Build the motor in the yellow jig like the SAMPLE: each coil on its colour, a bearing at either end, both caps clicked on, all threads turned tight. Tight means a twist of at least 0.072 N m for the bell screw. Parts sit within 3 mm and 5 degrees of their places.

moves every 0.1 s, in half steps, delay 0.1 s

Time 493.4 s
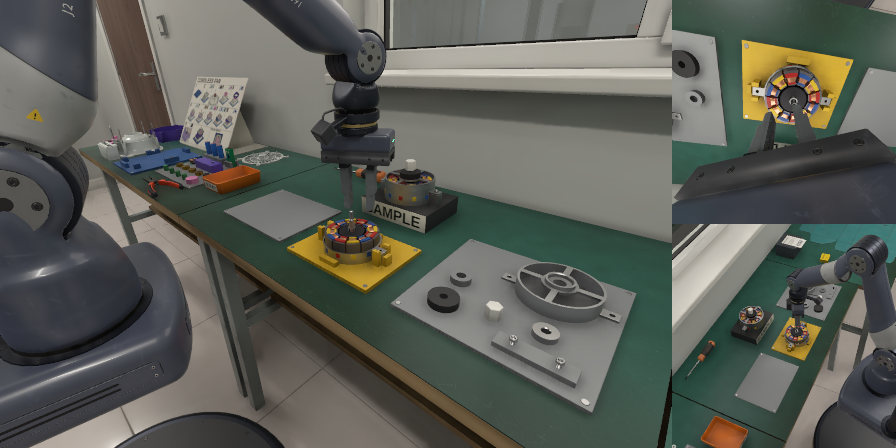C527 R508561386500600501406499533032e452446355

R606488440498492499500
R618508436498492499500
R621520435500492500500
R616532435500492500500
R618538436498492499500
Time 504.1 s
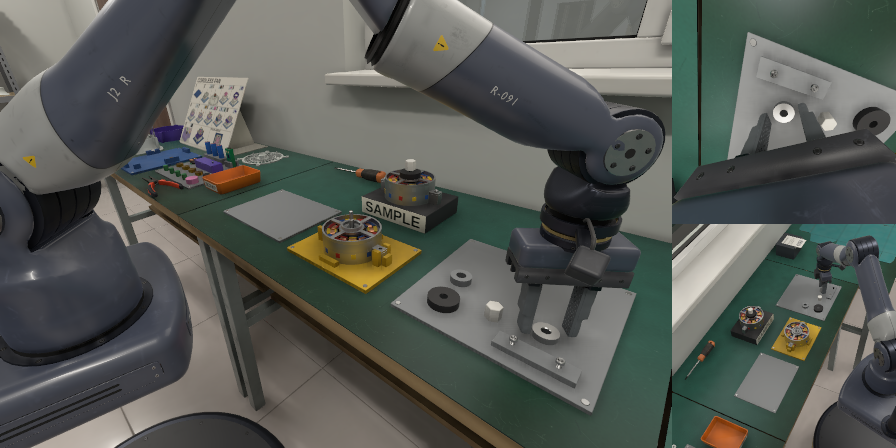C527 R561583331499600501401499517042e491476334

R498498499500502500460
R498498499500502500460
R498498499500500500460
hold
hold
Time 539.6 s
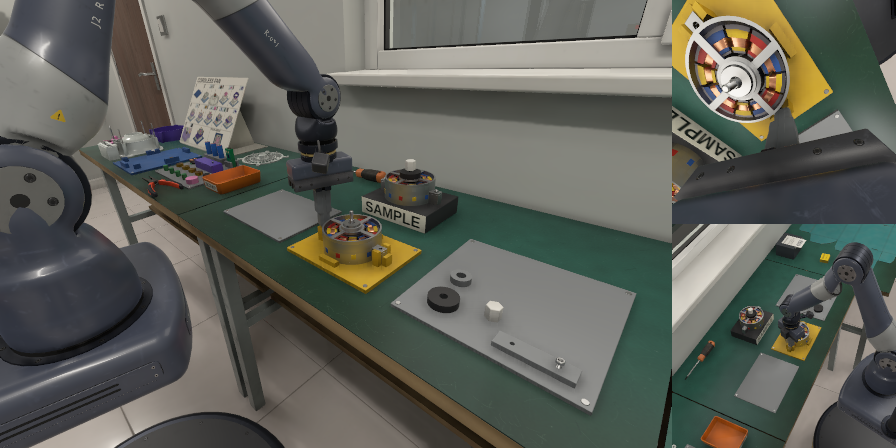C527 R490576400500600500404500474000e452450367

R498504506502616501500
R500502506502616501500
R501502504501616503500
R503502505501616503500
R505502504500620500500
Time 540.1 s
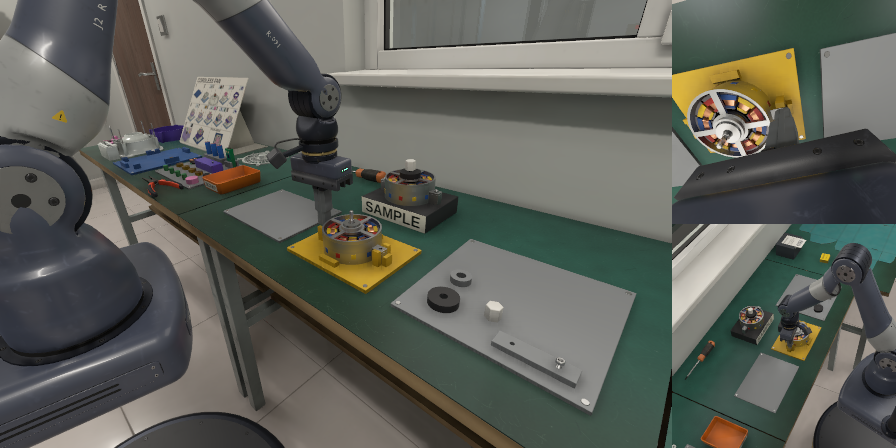C527 R490576402499600500430499572000e452450368

R505502504500620500500
R506502502502616501500
R506502500502618501500
R507502498500620500500
R505502497500620500500
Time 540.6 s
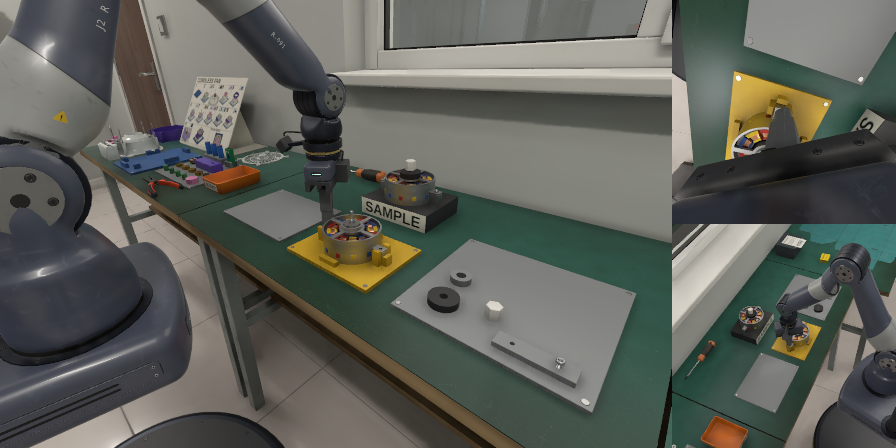C527 R492576402499600500531500595000e453451368

R504502495501608498500
R503502497501570498500
R501502498500528500500
hold
hold
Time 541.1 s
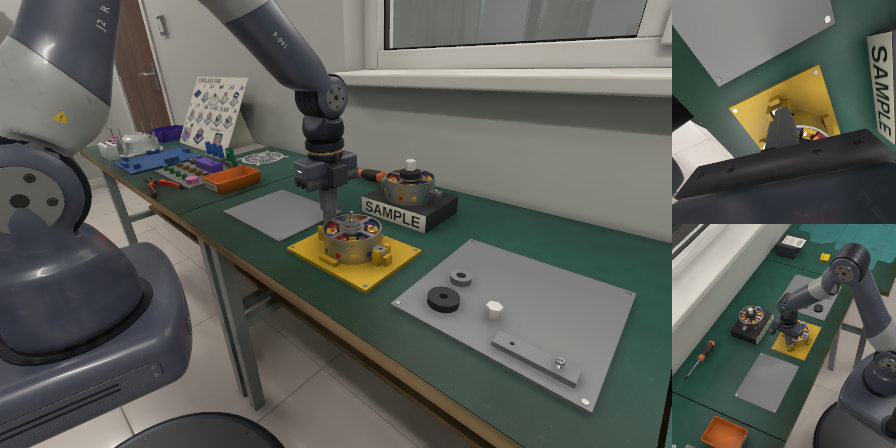C527 R493576402499600500581501558000e453451368

R500496500
R498492499500492500500
R497492501500452500500
R495494503502410501500
R495498503502390501500
R494498500501384498500
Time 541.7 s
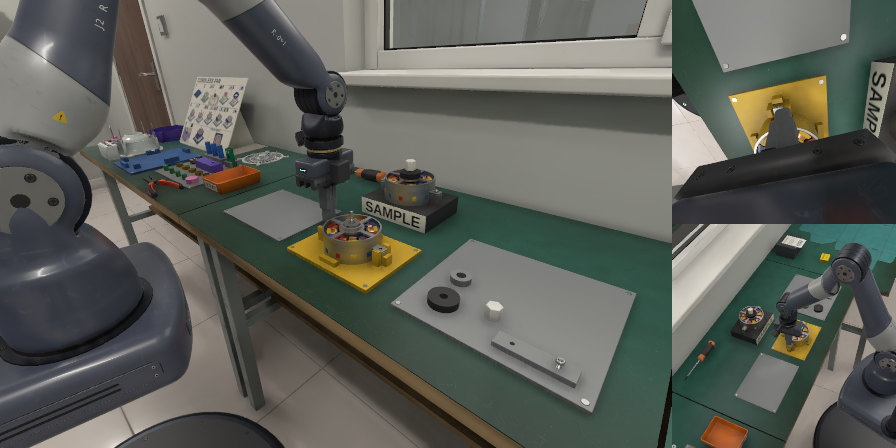C527 R492575402499600500548500588000e452450368

R494500500501382498500
R492500499500382500500
R493500496500384500500
R494498494500386500500
R496498494500386500500
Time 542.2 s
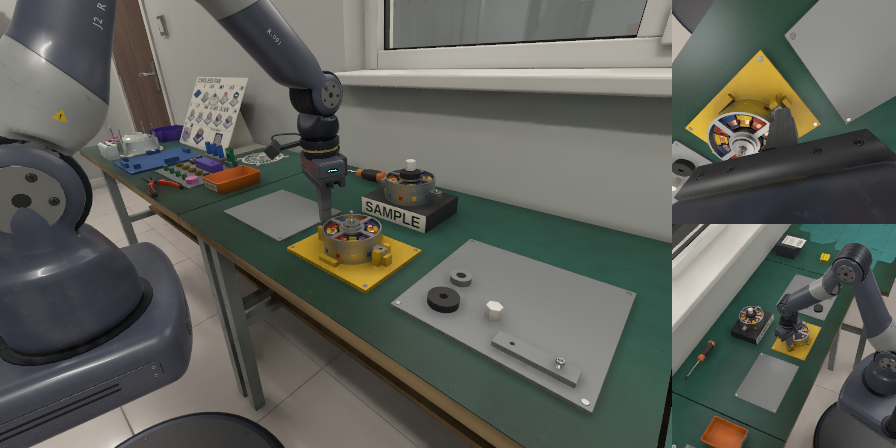C527 R491575402500600500454499589000e451450367

R496500494500384500500
R496500492500386500500
R499498491500384500500
R501498492500386500500
R501500492500386500500
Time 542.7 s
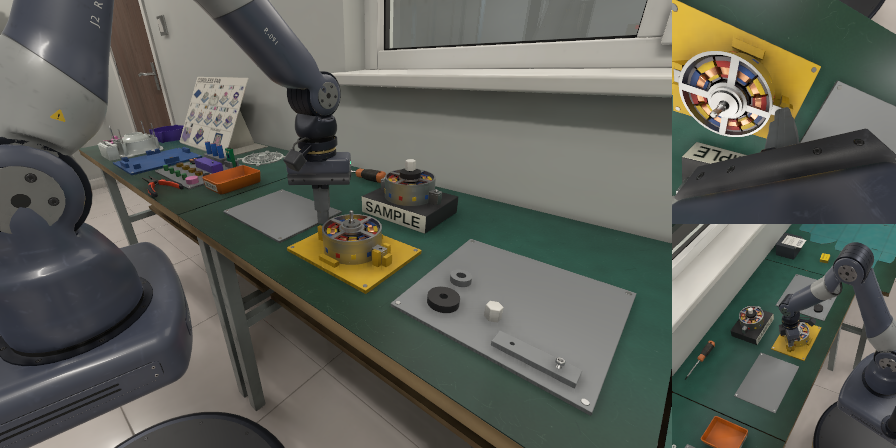C527 R490575401499600501400499490000e451449366

R503500492501384498500
R504500495501392498500
R501504496500434500500
R501510498500486500500
R498508499500544500500
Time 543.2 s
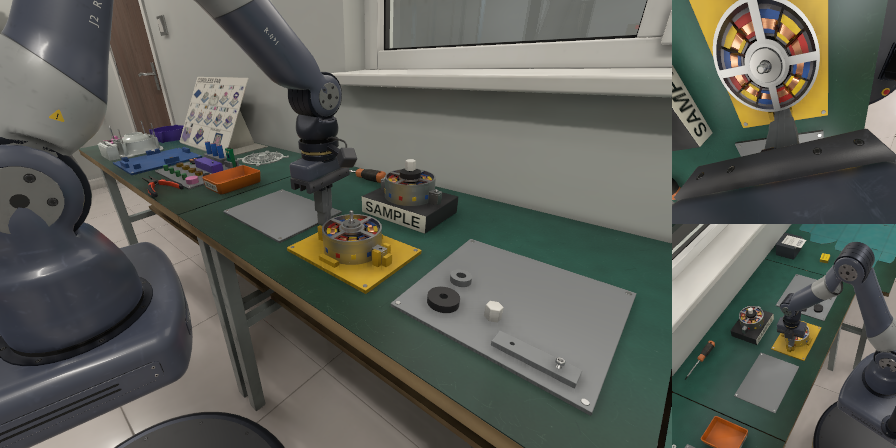C527 R490576399499600500439500421000e452449366

R497504503500590500500
R497504503500612500500
R496504505500616500500
R498504506500618500500
R498504506499620502500
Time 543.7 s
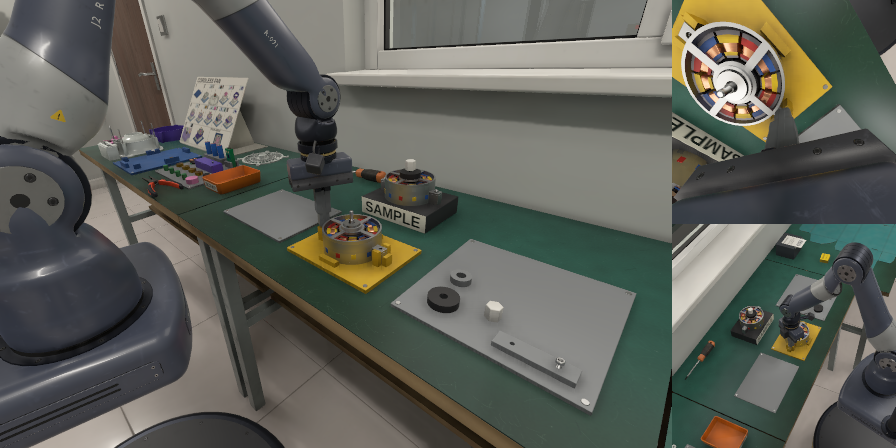C527 R490576401500600500400500494000e452450367

R501502504499618502500
R501502504502618501500
R503502505502618501500
R503502503502618501500
R503502503500616500500
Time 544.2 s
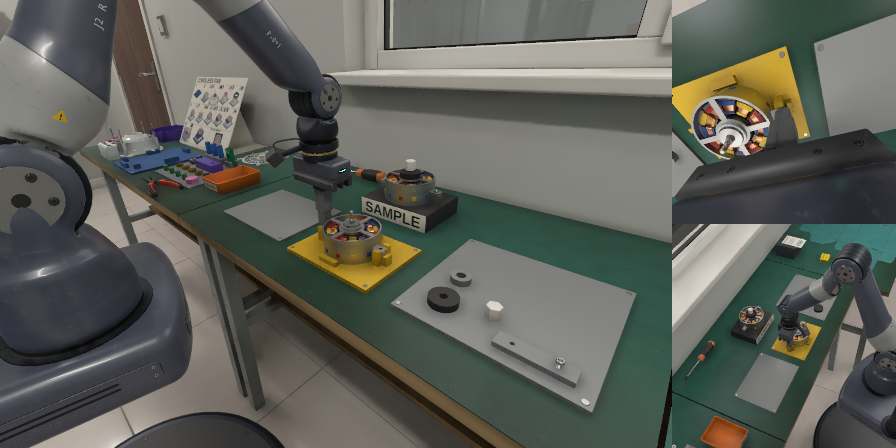C527 R491576402500600500439500579000e452450368

R504502501500618500500
R504502501502618501500
R504502499502616501500
R505502497502618501500
R503502497500610500500
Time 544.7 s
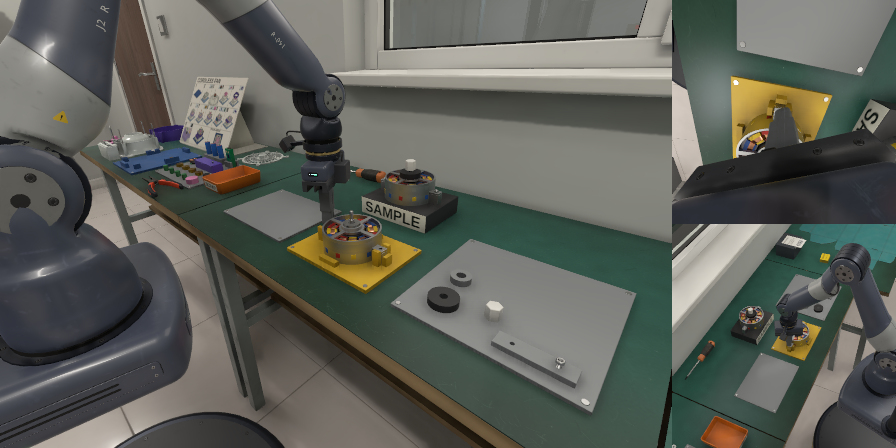C527 R492576402499600500551500586000e453451368

R503496499500568500500
R500492500500520500500
R497490501502458501500
R495494503502410501500
R496498501500388500500
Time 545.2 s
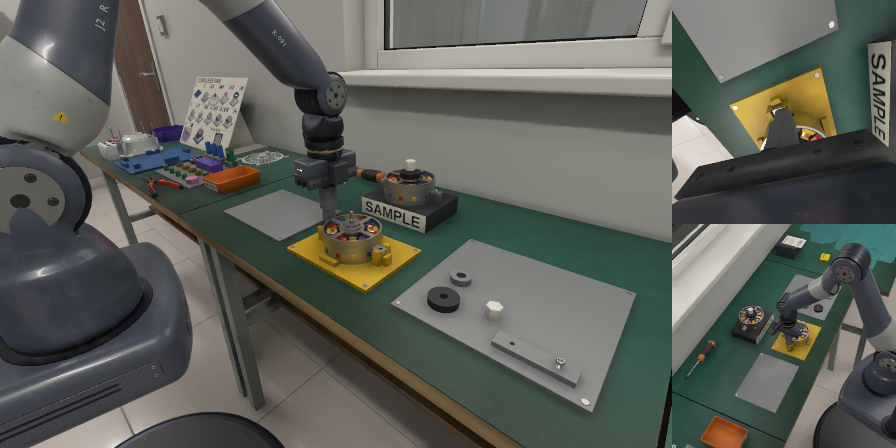C527 R492575402499600500565500576000e452450368

R494500500501386498500
R492500499500384500500
R492500497500386500500
R495500496500386500500
R493498496500386500500
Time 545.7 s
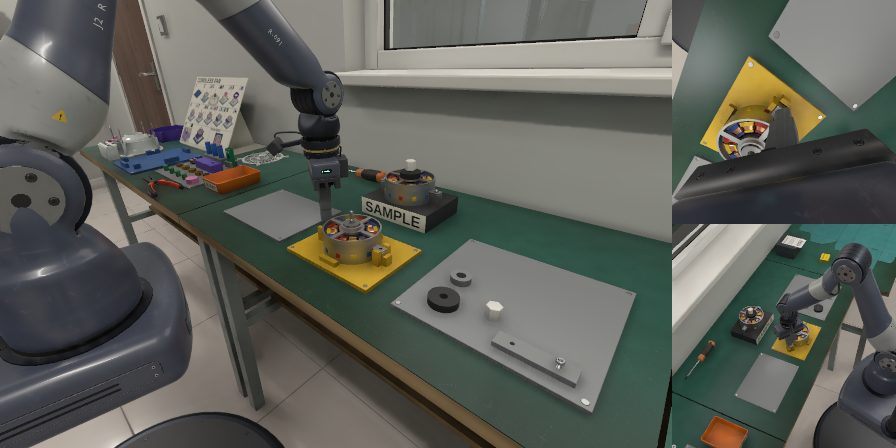C527 R491575402499600500474500597000e452450368

R493498496500382500500
R496498494500382500500
R498500493500384500500
R499500491500386500500
R501500492500384500500
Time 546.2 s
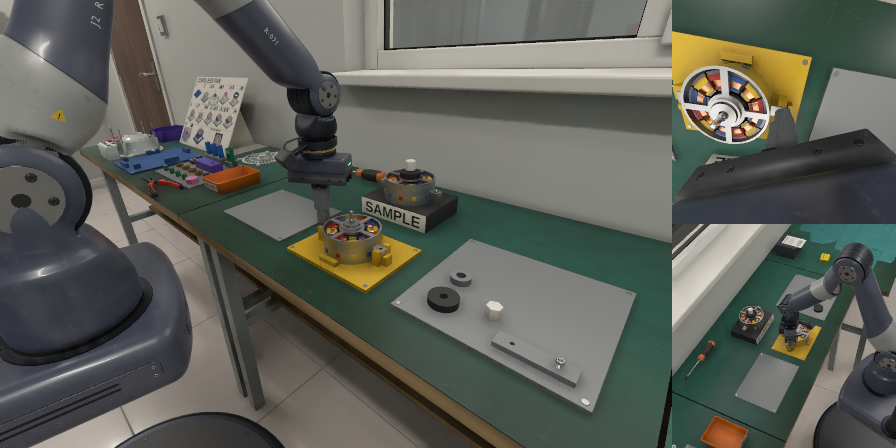C527 R490575401499600500401499512000e451449367

R501498492500386500500
R503498492500386500500
R503498492500392500500
R501500496500432500500
R501500498
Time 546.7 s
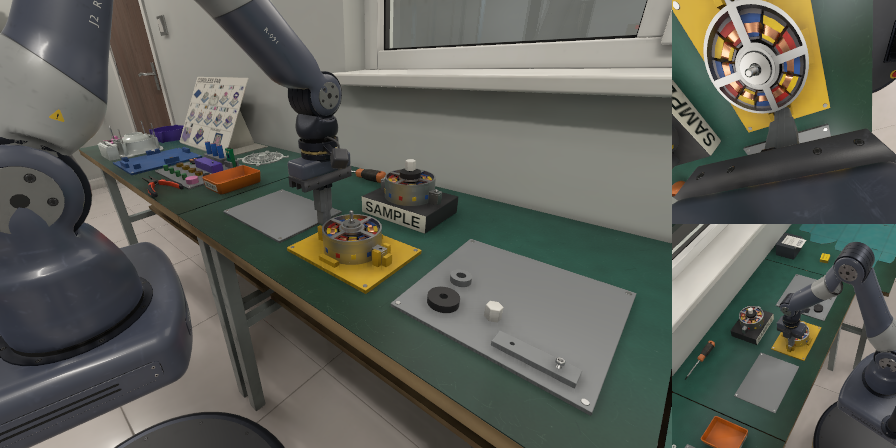C527 R490575399499600500437499422000e451449366

hold
hold
R501506498
R501510498501508498500
R497508501500548500500
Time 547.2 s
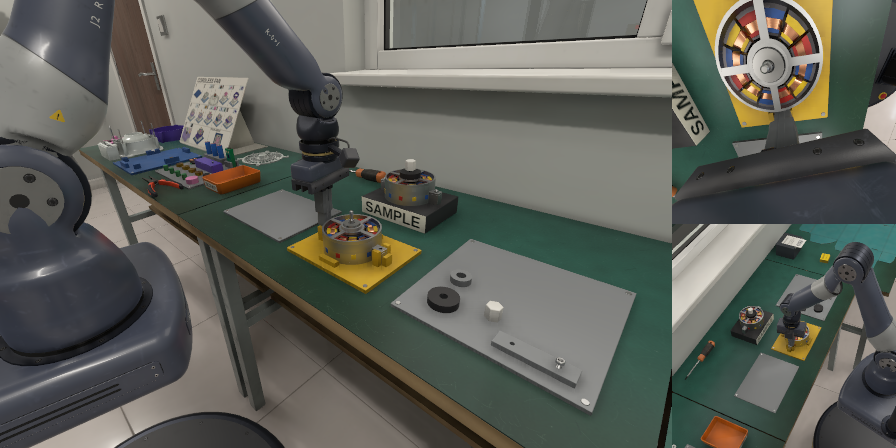C527 R491576399499600500440499420000e452449366

R495504503500590500500
R494504504500612500500
R496504505500614500500
R496504505502618501500
R498502506502618501500
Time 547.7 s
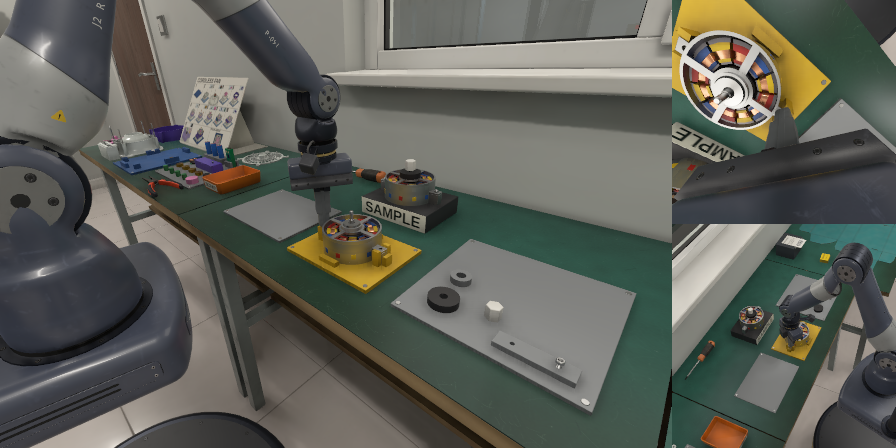C527 R490577400500600500400500494000e452450367

R500502506501618503500
R500502506501614503500
R503502505500614500500
R503502505500616500500
R505502504502614501500
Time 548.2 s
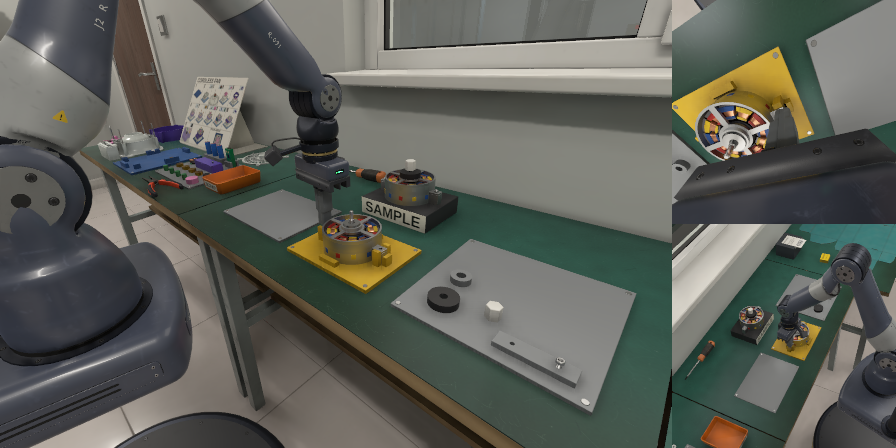C527 R491577402500600500449500586000e452450368

R506502502502614501500
R506502500500618500500
R505502497500614500500
R506502496500614500500
R506502494500606500500
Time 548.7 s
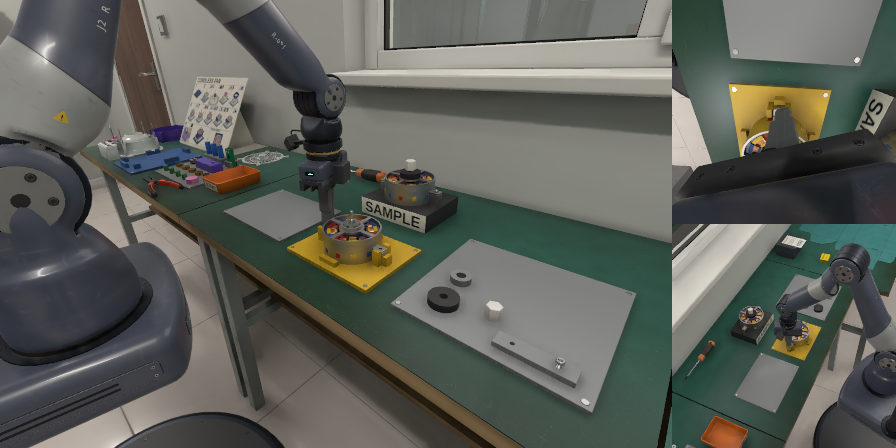C527 R492577402499600500551501586000e453451368

R504496495501568498500
R503492499501516498500
R499490502500456500500
R497494503500410500500
R492498504502386501500
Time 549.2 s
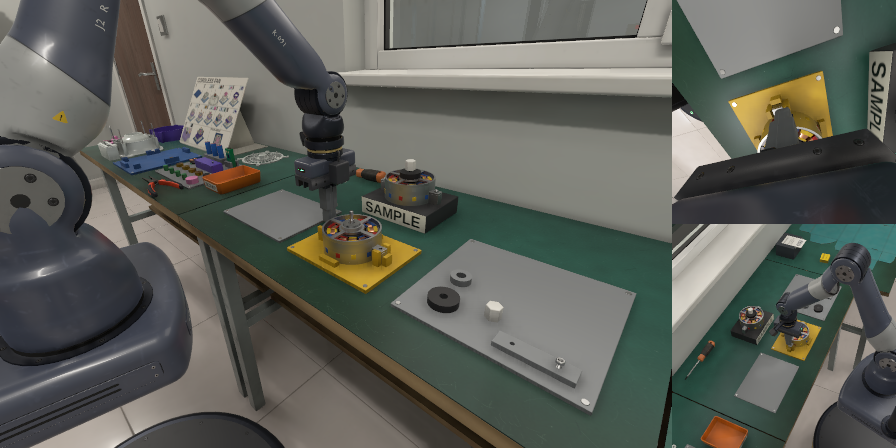C527 R493575402499600500565501576000e453450368

R491500501502384501500
R492498499500382500500
R492498497500384500500
R492500497500386500500
R493500496500384500500
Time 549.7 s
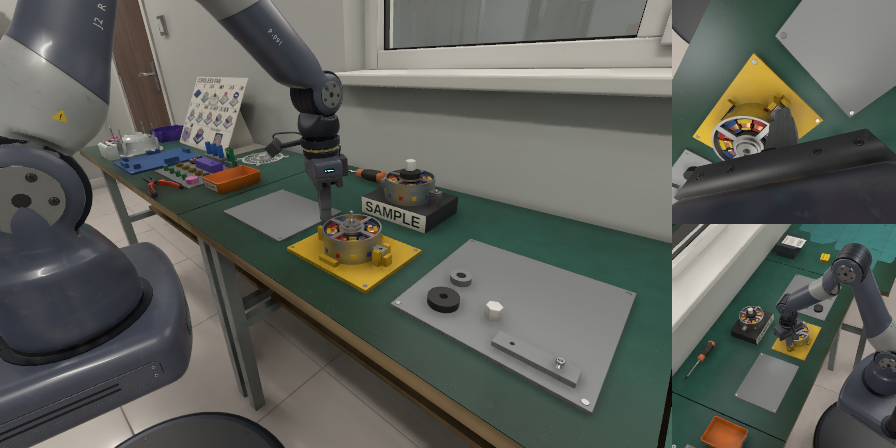C527 R491575403499600500464500593000e452450368

R494500494500386500500
R494500492500382500500
R497498491500382500500
R499500491500390500500
R500506494500432500500
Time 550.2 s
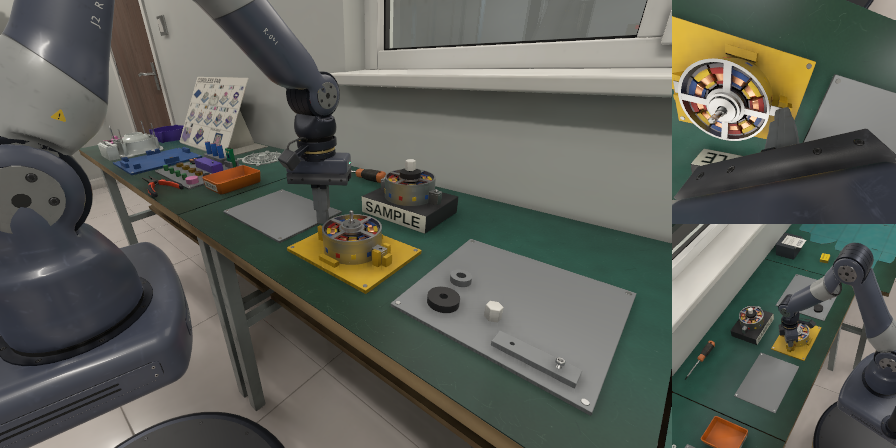C527 R490575401499600500401499513000e451449367

R499514497500482500500
R499514502500544500500
R501512504500592500500
R502516507500614500500
R502518507500618500500
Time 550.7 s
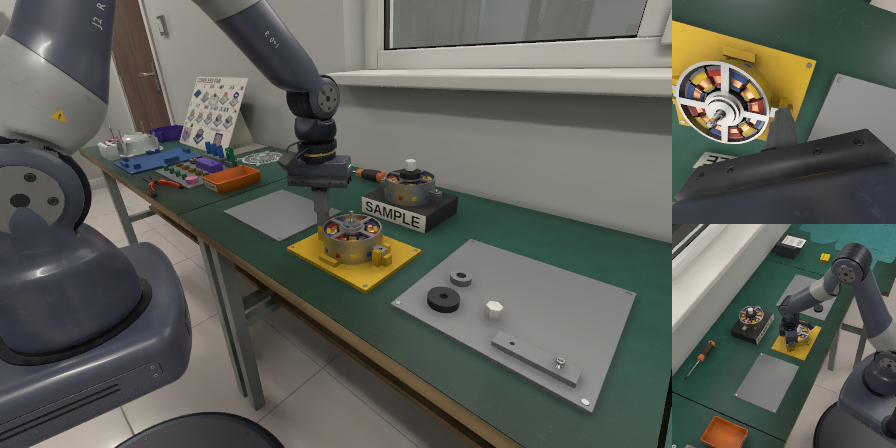C527 R490577402500600500411500546000e452450368

R503520505502618501500
R504520506502620501500
R505520504501618503500
R508520503501618503500
R508520501502620501500
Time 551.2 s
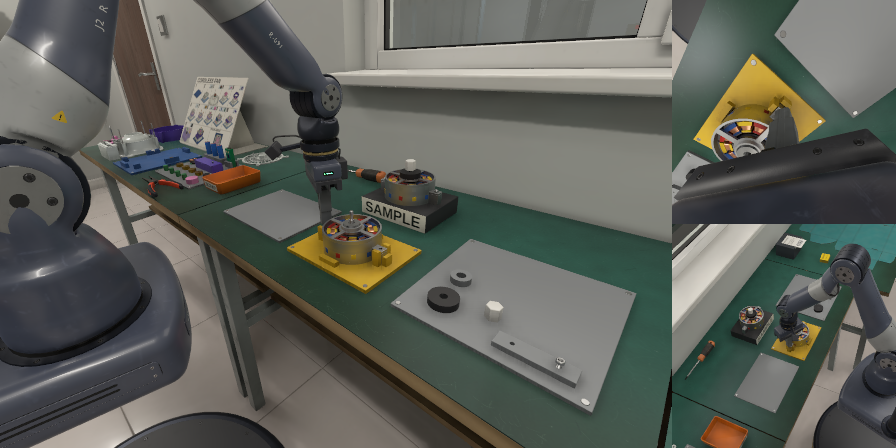C527 R491577402499600499498501600000e453451369

R509520499503620499500
R508520496503618499500
R508520496502612501500
R505520497502570501500
R503520499500528500500
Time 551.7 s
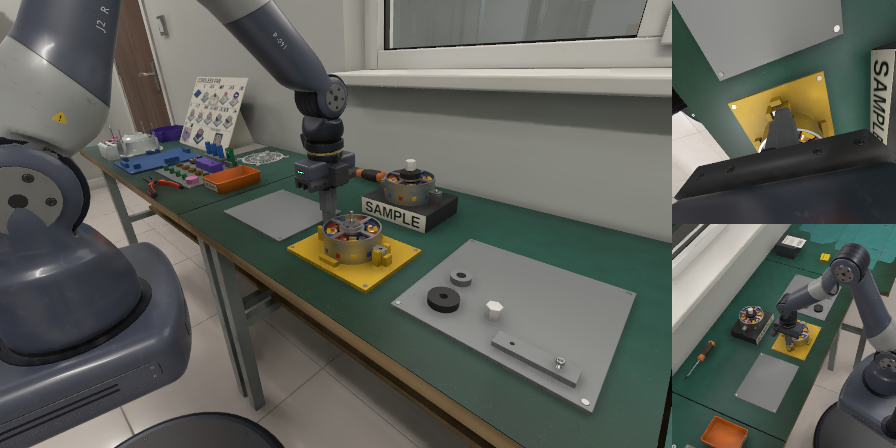C527 R493577402499600500578501563000e454451368

R503520499
R503520499501502498500
hold
hold
R503510499
